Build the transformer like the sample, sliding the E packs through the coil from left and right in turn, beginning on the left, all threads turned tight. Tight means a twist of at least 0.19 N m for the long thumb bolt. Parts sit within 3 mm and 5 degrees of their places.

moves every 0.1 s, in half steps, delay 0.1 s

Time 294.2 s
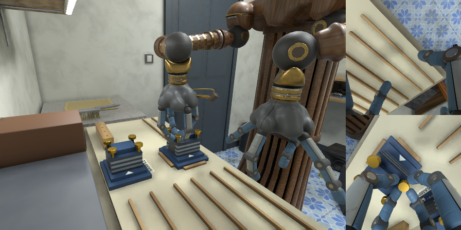C518 R507565404504599512411509455027t500475678i524500678m500522678r481500678e498491500 L565567359500600500587500549088t500554679i646500658m500446679r354500657e663468335

R502498502500558508500t500509496i486501493m500486493r512500493
R502496502502582511500t500506498i489502495m500488494r511499494
R502498502502588509500m499489494r510496494e505506493
R502498502504590509500t500508496i487503493m499487492r512494493
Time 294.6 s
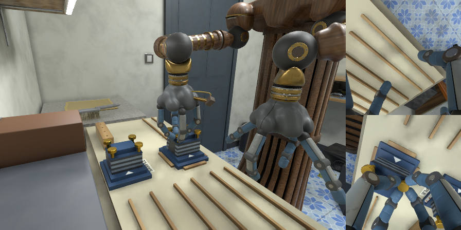C518 R507565404504599511400503508020t500479677i521498677m500519677r482503676e498491501 L565567359500600500587500549088t500554679i646500658m500446679r354500657e663468335

R502498502504590511500t500509495i484503492m499484491r515494492
R502498502502572511500t500510494i483503490m499482489r517495490e503504494
R502498502501536506500
Rr516494491
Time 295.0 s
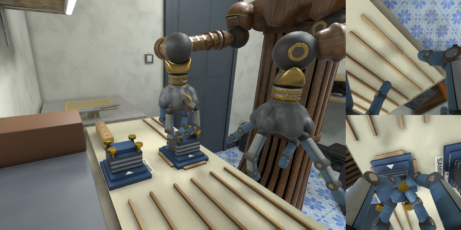C518 R508565404503599512416496555019t500480676i520499677m500518677r482503676e498492500 L565567359500600500587500549088t500554679i646500658m500446679r354500657e663468335

hold
hold
R500498502500520502500
R500498502501538504500i483503491m500482489r516493491
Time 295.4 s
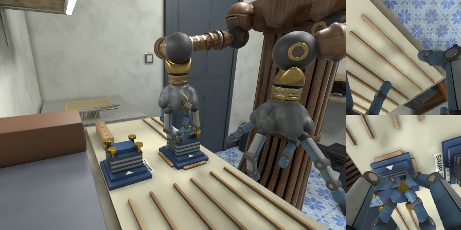C518 R508565404503599512418496557019t500480676i520499676m499518677r482503676e498492501 L565567359500600500587500549088t500554679i646500658m500446679r354500657e663468335

R500498502501530504500
hold
hold
Ri484504490r516492490
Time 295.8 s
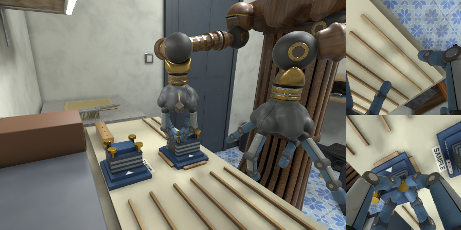C518 R508565404504599512429495570019t500480676i520499677m499518677r481502676e498493500 L565567359500600500587500549088t500554679i646500658m500446679r354500657e663468335

Rt500507496i487503493m500486492r512496493
R500496502500496502500t500502499i496501498m500495498r504498498
R500496502500494500500t500499500i501500500m500501500r500501500
R501494504500492500500r499500500
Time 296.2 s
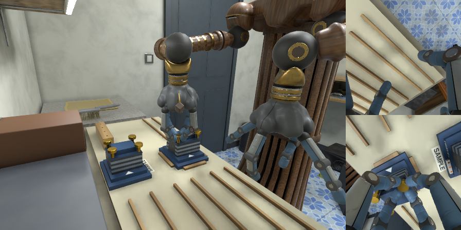C518 R507565404503599511428495569021t500479676i520500677m499519678r480502677e498493500 L565567359500600500587500549088t500554679i646500658m500446679r354500657e663468335

R501492504500486500500
R501494504499456496500r501500499e503492494
R502496502498422491500
R502496502496408489500e501490494
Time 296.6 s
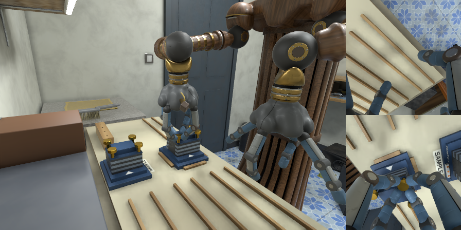C518 R507564404503599512413497549023t500478677i522500677m499520677r480502677e498491500 L565567359500600500587500549088t500554679i646500658m500446679r354500657e663468335

R501498504496408489500m501499499
R499496504496408489500t500501499i499499499
R502496502498406489500i498499499e506496491
R502500502498424491500t500495503i503500502m501503502r500497503
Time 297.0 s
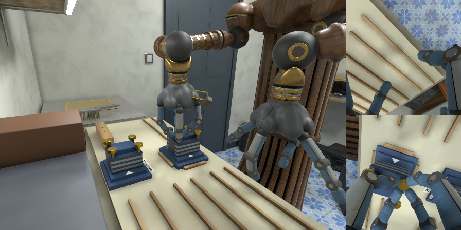C518 R507564404503599511402506480022t500478676i522500677m499520677r480503676e498490500 L565567359500600500587500549088t500554679i646500658m500446679r354500657e663468335

R502504502499462496500i504500502r506497503
R501506504t500499501i497500499m501497499r502498499
R501502504500504500500t500510496i486500493m500486493r512500492
R502500502502524502500t500515492i478500488m500478487r518500486
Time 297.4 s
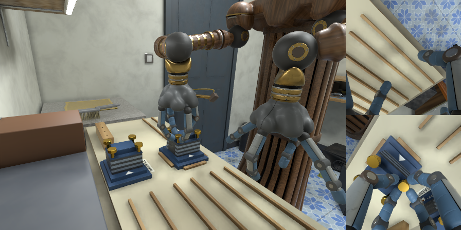C518 R507565404503599512411508455026t500475678i523500678m500521678r481500679e498491501 L565567359500600500587500549088t500554679i646500658m500446679r354500657e663468335

R502498502503558507500t500508496i486500493m500486493r512500493e504498491
R504498503502582511500t500505497i488502494m500488494r510499494
R504496503502588511500m498489494r510496494
R502498502502588511500t500507497i487504494m498488493r511493494e505506495
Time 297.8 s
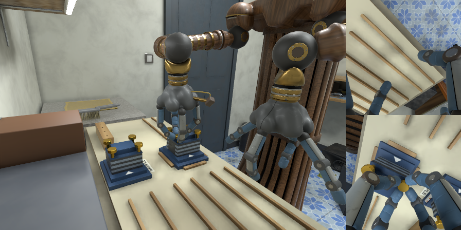C518 R507565404503599512400503500020t500479677i521498677m501518677r482505676e498492500 L565567359500600500587500549088t500554679i646500658m500446679r354500657e663468335

R502498502502590511500t500508496i485504492m498485492r513493493
R502498502502572509500t500510495i483504491m499483490r515493491
R502498502501536504500i482504490r517493490
R502498502500510502500t500508496i485504492m500485492r514492492
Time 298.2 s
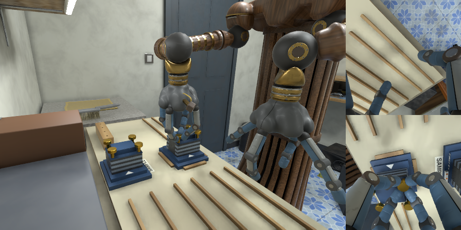C518 R507565404504599512416497554019t500479677i520499677m500518677r482503677e498493500 L565567359500600500587500549088t500554679i646500658m500446679r354500657e663468335

Rt500509495i484504491m500484490r515492491
Rt500510494i483504490m500482489r516492490
Rr516491490
Ri483505490
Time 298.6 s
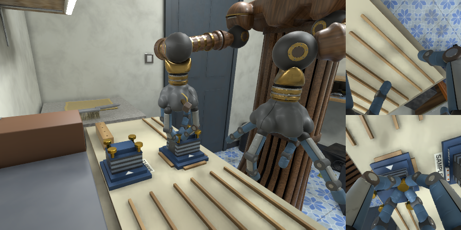C518 R507565404504599511417497555019t500479676i520499677m499518677r482503676e498493501 L565567359500600500587500549088t500554679i646500658m500446679r354500657e663468335

R502498502500510502500e502492492
R502498502501530504500
R502498502501534504500
R502498502500520502500t500508496i485505492m501485491r513490493
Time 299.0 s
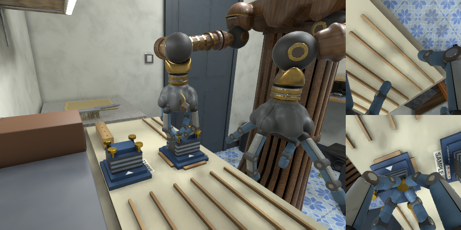C518 R507565404503599512425495566019t500479676i520499677m499518677r482503676e498492501 L565567359500600500587500549088t500554679i646500658m500446679r354500657e663468335

Rt500506498i488505494m501487493r511489495
Rt500507496i486505492m501485491r513489493
Rt500509495i484505491m501483490r515490491
Rt500511494i483504490m501482489r517490490
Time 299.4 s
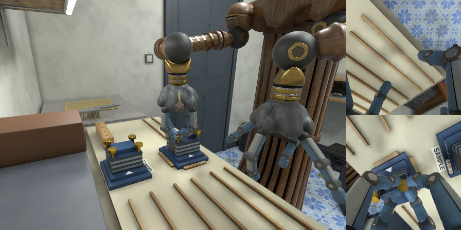C518 R507565404504599511429495570020t500479676i520500677m499518677r482501677e498493501 L565567359500600500587500549088t500554679i646500658m500446679r354500657e663468335

Rt500510495r516490490
hold
hold
hold
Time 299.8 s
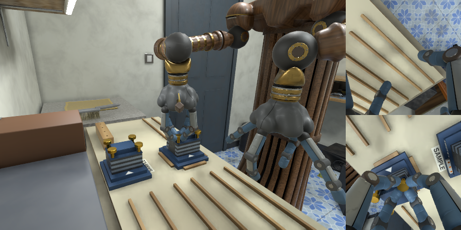C518 R507565404504599511429495570019t500479676i520501677m499518677r482501677e498493501 L565567359500600500587500549088t500554679i646500658m500446679r354500657e663468335

R502498502500496500500t500506497i491502495m501490494r509496495
R502496502500494500500t500501500i499500500m500499500r501499500
R502494502500492500500t500499500i501500500m500501500r499500500
R502492502500486500500
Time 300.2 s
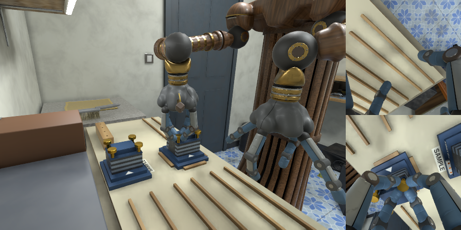C518 R507565404504599511427495568021t500478677i521501677m498519678r480502677e498492501 L565567359500600500587500549088t500554679i646500658m500446679r354500657e663468335

R502494502499456496500
R502494502496424491500e501490494
R501496504496410491500
R499496504496408491500m501498499
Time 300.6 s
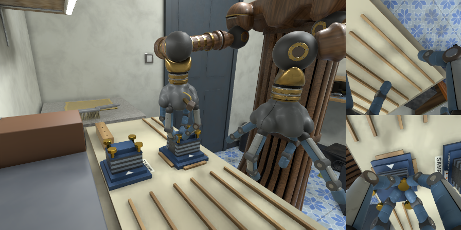C518 R507564404503599511405500533023t500478677i522501677m498520678r480501677e498491501 L565567359500600500587500549088t500554679i646500658m500446679r354500657e663468335

R502498502496406491500e503498494
R502496502496406491500i498499499
R501496504496408491500m502498499e501494494
R501498504498408491500t500502500i498499499
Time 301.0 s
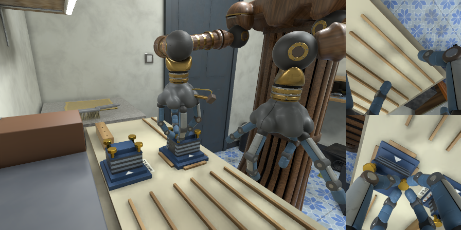C518 R507564404503599510411507455023t500478676i522501677m498520678r480501677e497490502 L565567359500600500587500549088t500554679i646500658m500446679r354500657e663468335

R501496504498406491500m502497498e501490494
R503498505498406489500t500501500
R502498502498406489500
R504498503496408491500i497498499e503498494
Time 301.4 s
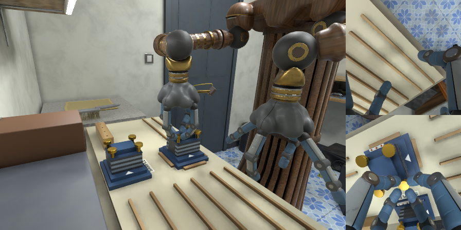C518 R507563404503599510456510411021t500479676i522501677m498520677r480501677e497489501 L565567359500600500587500549088t500554679i646500658m500446679r354500657e663468335

R503498505496408491500m502496499
R501498504498406491500e503494493
R501500504498406491500m502496498
R501500504498406491500
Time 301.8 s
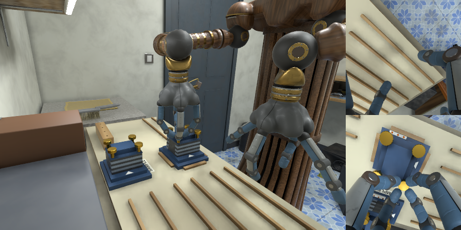C518 R507563404503600509526508404021t500479676i520500676m497520678r480501677e497487501 L565567359500600500587500549088t500554679i646500658m500446679r354500657e663468335

R501500506498408491500m503496498e503500493
R501500506498408491500
R501500506498406491500i500500499m504496499e503496493
R501500506498406491500
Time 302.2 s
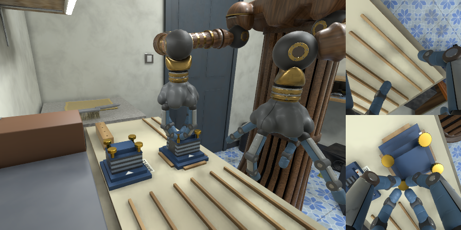C518 R508563404503599509588502452021t500479676i520500676m498519677r480501677e497487501 L565567359500600500587500549088t500554679i646500658m500446679r354500657e663468335

R501498506497408493500i501501500e503498493
R499500506497408493500m503495498r502501499
R499500504498406491500i501501501e503496493
R499500504498406491500
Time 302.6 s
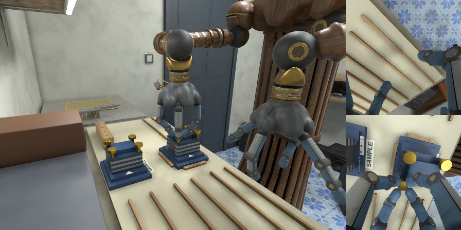C518 R508563404503600510599496512020t500479677i520501676m499519677r479501677e497486501 L565567359500600500587500549088t500554679i646500658m500446679r354500657e663468335

R499498504498406491500m502496498r503502499
R499500506498408491500e503500494
R499500504498408491500m501497498
R499500504496406491500e501496494
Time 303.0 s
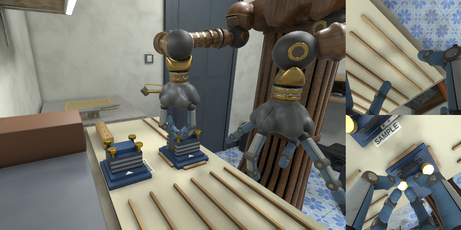C518 R508563404503599510566491574019t500479677i521501676m500517676r480502677e497486501 L565567359500600500587500549088t500554679i646500658m500446679r354500657e663468335

R499502504496406491500t500501499m500499499
R499500504497416493500t500496502i502499502m501504502r497498501
R499504504499450496500i496499503m501506503r496498502
R499508504i500499501m501504502r498498501
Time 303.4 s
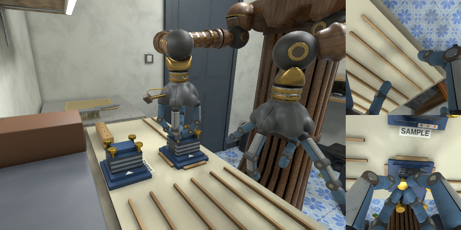C518 R508563404503599510507490599022t500477677i522501678m500518676r479501677e497486501 L565567359500600500587500549088t500554679i646500658m500446679r354500657e663468335

R502504502500502500500t500503498i496500497m500496498r506499497
R502500502500516502500t500505497i496500495m500493496r509500496e503494494
R502498502501548506500t500506498i494500496m500491496r510500496
R502496502500580508500t500505498i493500496m499491496r510499495
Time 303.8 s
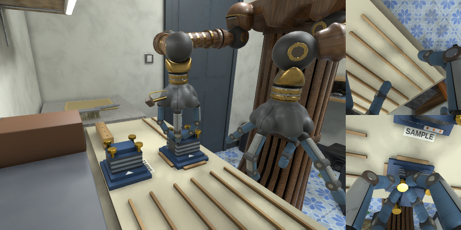C518 R507565404503599510515490598022t500478677i520500676m501519677r479501678e497485501 L565567359500600500587500549088t500554679i646500658m500446679r354500657e663468335

R500496502502592509500t500505498m498490496r511498495e505508495
R500498502502594509500t500506497i491501495m497489494r512497494
R500498502502594511500t500507497i490501495m497488494r513497493e503500493
R500496502502594511500i489501495m497487493r514496493
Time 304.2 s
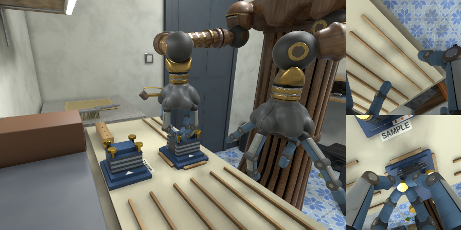C518 R508565404503600509580492559020t500479677i519499676m502518677r480502677e497487502 L565567359500600500587500549088t500554679i646500658m500446679r354500657e663468335

R498496502502594509500t500508496i488502494m496486492r515496492e503502493
R497498504502592509500
R497498504504592509500e505504493
R497496504504594509500i488502493
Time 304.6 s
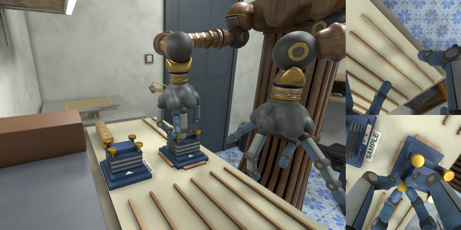C518 R508565404503600509600497501020t500479677i519500677m502518677r480502677e497487501 L565567359500600500587500549088t500554679i646500658m500446679r354500657e663468335

R497498504504594511500e505504493
R497498504502594511500
R497496506502594511500t500509495m494487493r515495492e503502494
R497496506504594509500
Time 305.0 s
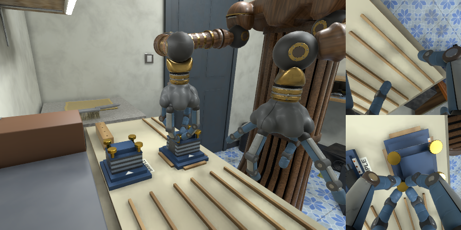C518 R508565403503600509576504435019t500479677i519499677m502518676r481502677e497488502 L565567359500600500587500549088t500554679i646500658m500446679r354500657e663468335

R497498506504594509500e504498491
R497498506504594509500
R497498507504594509500i489503494r515493492
R498498508504594509500e505506495
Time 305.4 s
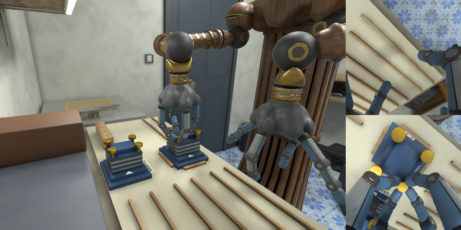C518 R508565403503599509515509402019t500479677i519499676m502517676r480502677e497489501 L565567359500600500587500549088t500554679i646500658m500446679r354500657e663468335

R498498508504594511500e503498493
R498498508504594511500i489504494m493487493r516492491e503502494
R500498508502594509500e503508494
R498498508502594509500i488508494m489487493e503506494
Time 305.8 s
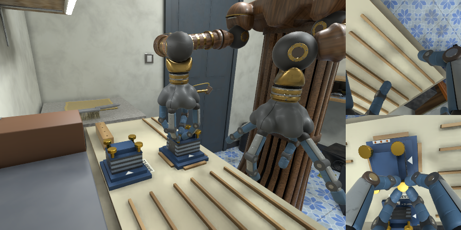C518 R508564403503600509439509421018t500479677i519499676m505517676r481504677e497489502 L565567359500600500587500549088t500554679i646500658m500446679r354500657e663468335

R500498508504594509500i489506494m487487493r515488491e505508495
R501498506504594509500e505508493
R501500506502594509500
R503500505502596509500t501508496i487508493m491486492r513492493
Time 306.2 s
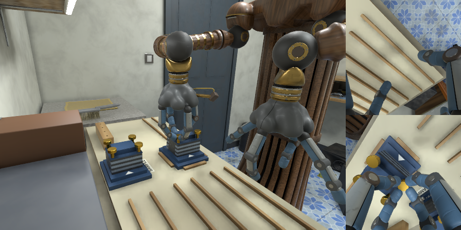C518 R507564404503599510404505471019t500479677i521498677m500518677r482501676e497491502 L565567359500600500587500549088t500554679i646500658m500446679r354500657e663468335

R501500504502596509500t501508495i485508492m497486492r512494494e505510493
R500502502502594509500t501507496i484508491m503487493r509498496
R498504502502594511500t501504498i485509492m508493497r505499498e505510495
R502508502502594511500i489499494m508493497r506505497e503506494
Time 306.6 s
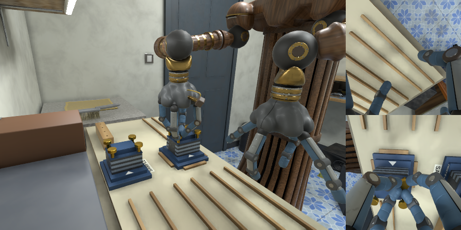C518 R507563404503600510413498549009t500485673i518504675m494514675r486497675e498492502 L565567359500600500587500549088t500554679i646500658m500446679r354500657e663468335

R502510502502594509500t500499501i493496497m506494497r506503497e505512495
R502512502502590509500t500499501m504494496e505514495
R502512502503558507500i493499496m502493495r508500495
R501512504502522502500t500501500i492500496m500492495r509498495
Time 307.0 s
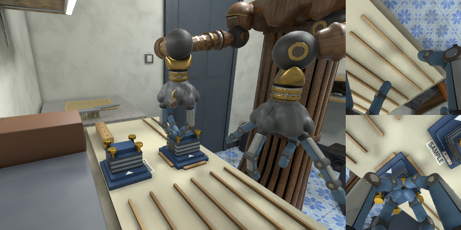C518 R507563404503600509457493590009t500485673i516499675m501514675r485503675e498493501 L565567359500600500587500549088t500554679i646500658m500446679r354500657e663468335

Ri491501495m499490494r510497494
hold
hold
R500510502500496500500t500499501i495501497m499495496r506497496
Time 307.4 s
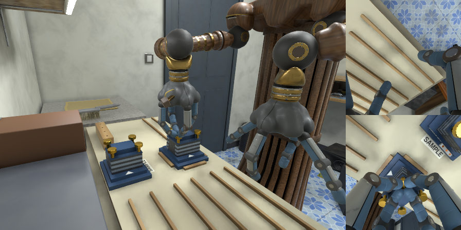C518 R508563404503600509458493591009t500485673i516499675m501514675r485503675e498493502 L565567359500600500587500549088t500554679i646500658m500446679r354500657e663468335

R500510502500494500500t500493504i502501502m499504501r497497501
R502508502500492500500t500489505i508501504m499511503r490497503
R501506504500488498500t500488506i510501505m500512504r489497504
R501504504501460496500t500487506i512500505r490499503
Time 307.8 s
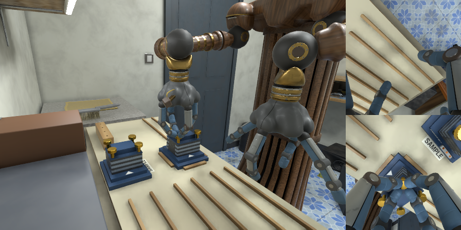C518 R507563404503600509453493588026t500477677i521500677m500522677r478500678e498493502 L565567359500600500587500549088t500554679i646500658m500446679r354500657e663468335

R501500504499426494500t500496502i508500503m500503501r496500501e504494491
R502494502498410491500t500500501i502500500
R501494504498408489500t500502499i499500499e504492491
R501498504500410490500
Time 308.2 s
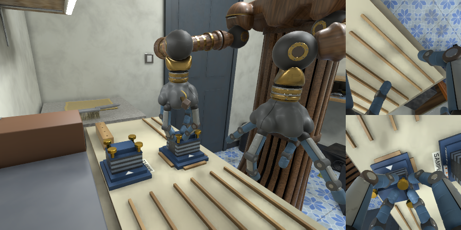C518 R507563404503599510407499536032t500474679i527500679m500526678r474500679e498492501 L565567359500600500587500549088t500554679i646500658m500446679r354500657e663468335

R502498502498410489500i499500500e504492489
R502498502498408489500
R500496502498408489500e504490491
R502496502498418491500
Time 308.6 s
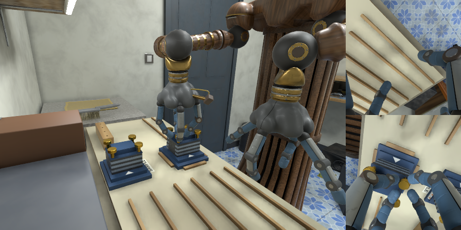C518 R507563404504599511403506475031t500475678i526500679m500526678r474500679e498490501 L565567359500600500587500549088t500554679i646500658m500446679r354500657e663468335

R502496502499452496500
hold
hold
R502500502
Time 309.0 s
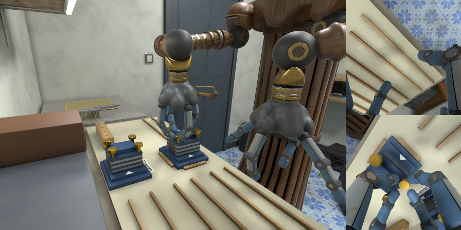C518 R507563404503599512411508455031t500475678i526500679m500526678r474500679e498490500 L565567359500600500587500549088t500554679i646500658m500446679r354500657e663468335

R502504502
R502508502t500502500i497500500m500498500r502500500
R502508502t500507500i492500500m500492500r508500500
R502504502t500511500i488500500m500489500r512500500
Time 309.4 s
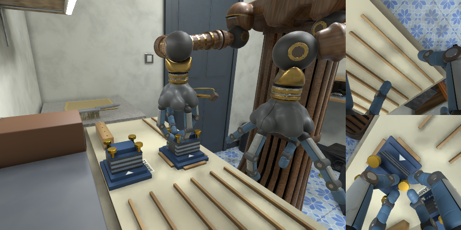C518 R507565404503599512411508455027t500477678i524500679m500523679r476500679e498491500 L565567359500600500587500549088t500554679i646500658m500446679r354500657e663468335

R502502502498502500500t500502499i496500498m500497498r504500498
R502502502500512500500t500506496i489500493m500491494r508500495
R501502504501542504500t500511492i481500487m500483488r516500489
R502500502502574509500t500513492i479500487m500480488r518500489e505506497
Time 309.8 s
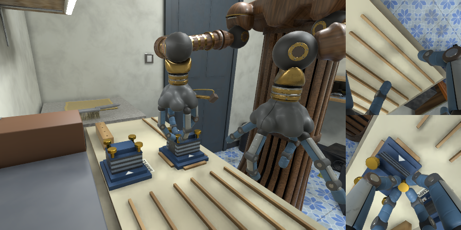C518 R507565404504599512405507469020t500480678i521499678m501520678r481501677e498491500 L565567359500600500587500549088t500554679i646500658m500446679r354500657e663468335

R502498502502588511500i479502488m499481489r517498490
R502498502502588511500i480505488m496482490r517495490e503502496
R500498502502588511500i481508489m493483490r516492491
R499496504502584511500i482511489m490483490r515488491
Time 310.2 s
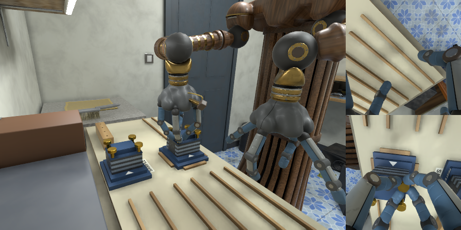C518 R508565404504599512409498542017t500481677i517492676m508518676r482509676e498492500 L565567359500600500587500549088t500554679i646500658m500446679r354500657e663468335

R499496504501554506500i483515490m488484490r515484491
Ri485516491m486484491r515480491
R503496505500504502500i486517492m485486492r516479491
hold
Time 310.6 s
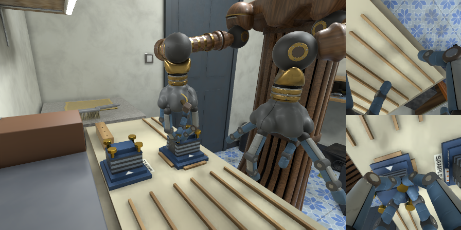C518 R507565403504599511417497555017t500480677i517493676m506517676r482510676e498494500 L565567359500600500587500549088t500554679i646500658m500446679r354500657e663468335

Rt501513492i486518491m486486491
R503498505500504500500
R503498505502522502500t501514492m485485491r517479490e503494494
R505498505501538504500
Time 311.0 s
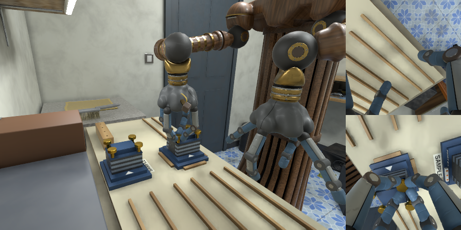C518 R507565404504599511421496561019t500478678i515509675m500516676r483507676e498493501 L565567359500600500587500549088t500554679i646500658m500446679r354500657e663468335

R506498501501528504500t501515492i490498495m492487493r515481491
Ri494491498m500489494
Rt500517490i496486499m506492495r515492490
Ri495484498m508491495r514501491
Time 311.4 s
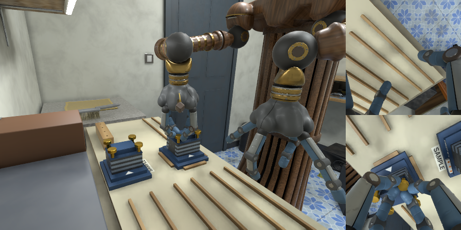C518 R508565404503599512429494570016t500479678i512514673m491514675r483491676e498493500 L565567359500600500587500549088t500554679i646500658m500446679r354500657e663468335

R500498500t500513493i496492499m504493497r511503494
R500498500498498500500t500504498i498496500m501497499r504501499
R500496500498494500500t500499500i501500500m499500500r499499500
R500496500498492498500t500498500m500501500r499499500
R500492500498484498500t500498500i502499500m501502500r499499500
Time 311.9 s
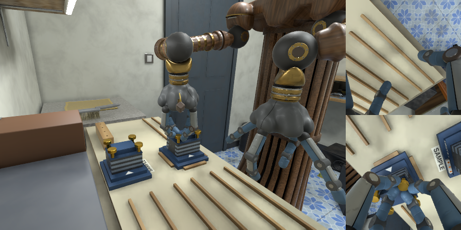C518 R507565404503599511427495568019t500477678i513515673m489516675r481492677e498493501 L565567359500600500587500549088t500554679i646500658m500446679r354500657e663468335

R502484500499454496500i502499500r499500499
R504476503497420493500i502499500m501501499e501482494
R507476507496404491500i505497502m502503501r497502500e496476499
R510478510496400491500t500499501i507492504m505506503r496505502e495482503
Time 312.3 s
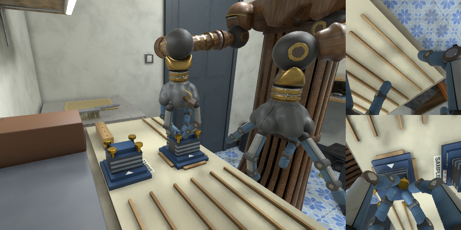C518 R508561404503599511405499531022t500476678i515514673m491517675r480491676e497489501 L565567359500600500587500549088t500554679i646500658m500446679r354500657e663468335

R518482514496400491500i508490504m507506503r496506502e495488503
R525486517498398491500t500499500i506491503m506505502r496506502e497494504
R529492518498394491500t500499500i505494502m504504501e497496506
R531494518498394491500e497496504
